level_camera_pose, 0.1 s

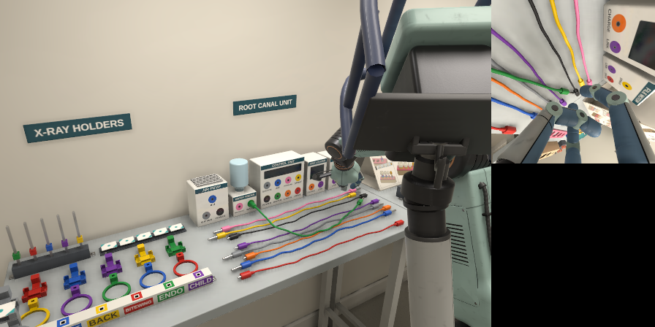R 334 476 1002, 27 80 54, 36 -60 71, 31, tips 0 29 102, 18 10 147, -19 10 147. Base. Camera 553, -1 36 93, 100 2 0
R583619500527580554536440571031t500500500i500500500m500500500 B500500500

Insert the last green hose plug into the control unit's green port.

R592621503533580550543440567031
